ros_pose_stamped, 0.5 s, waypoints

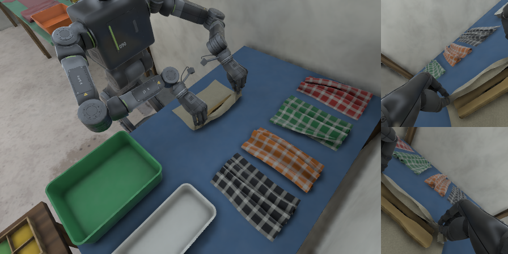R 515 -32 54, 20 0 -98, 98 0 20, 0, tips 15 39 125, 23 51 126, 4 48 124, -12 47 122, -28 49 109. L 539 189 60, 20 -3 -98, -97 14 -20, 0, tips 14 -40 125, 17 -53 126, 6 -45 63, -10 -43 56, -22 -42 51. Base. Camera 918 -437 740, -48 39 -79, 74 66 -12
right_pose: {position: {x: 0.5154, y: -0.0319, z: 0.0538}, orientation: {x: 0.702, y: 0.704, z: 0.073, w: 0.073}}
right_gripper: {position: 0.0000}
right_thumb: {thumb_x: 0.0145, thumb_y: 0.0385, thumb_z: 0.1246}
right_index: {index_x: 0.0229, index_y: 0.0506, index_z: 0.1258}
right_middle: {middle_x: 0.0040, middle_y: 0.0477, middle_z: 0.1239}
right_ring: {ring_x: -0.0125, ring_y: 0.0469, ring_z: 0.1218}
right_little: {little_x: -0.0279, little_y: 0.0489, little_z: 0.1090}
left_pose: {position: {x: 0.5390, y: 0.1887, z: 0.0599}, orientation: {x: -0.652, y: 0.751, z: -0.077, w: 0.068}}
left_gripper: {position: 0.0000}
left_thumb: {thumb_x: 0.0144, thumb_y: -0.0401, thumb_z: 0.1250}
left_index: {index_x: 0.0175, index_y: -0.0534, index_z: 0.1263}
left_middle: {middle_x: 0.0060, middle_y: -0.0447, middle_z: 0.0627}
left_ring: {ring_x: -0.0099, ring_y: -0.0429, ring_z: 0.0558}
left_little: {little_x: -0.0219, little_y: -0.0417, little_z: 0.0506}
base: {forward: 0.0000, left: 0.0000, turn_left: 0.000}

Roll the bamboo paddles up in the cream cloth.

right_pose: {position: {x: 0.5053, y: -0.0315, z: 0.0539}, orientation: {x: 0.705, y: 0.698, z: 0.087, w: 0.086}}
right_thumb: {thumb_x: 0.0167, thumb_y: 0.0577, thumb_z: 0.1173}
right_index: {index_x: 0.0198, index_y: 0.0373, index_z: 0.1200}
right_middle: {middle_x: 0.0047, middle_y: 0.0440, middle_z: 0.1218}
right_ring: {ring_x: -0.0125, ring_y: 0.0471, ring_z: 0.1218}
right_little: {little_x: -0.0276, little_y: 0.0499, little_z: 0.1089}
left_pose: {position: {x: 0.5274, y: 0.1895, z: 0.0586}, orientation: {x: -0.651, y: 0.749, z: -0.094, w: 0.081}}
left_gripper: {position: 0.0005}
left_thumb: {thumb_x: 0.0168, thumb_y: -0.0605, thumb_z: 0.1173}
left_index: {index_x: 0.0195, index_y: -0.0332, index_z: 0.1177}
left_middle: {middle_x: 0.0060, middle_y: -0.0447, middle_z: 0.0626}
left_ring: {ring_x: -0.0101, ring_y: -0.0432, ring_z: 0.0557}
left_little: {little_x: -0.0215, little_y: -0.0417, little_z: 0.0505}
base: {forward: 0.0006, left: -0.0003, turn_left: 0.000}
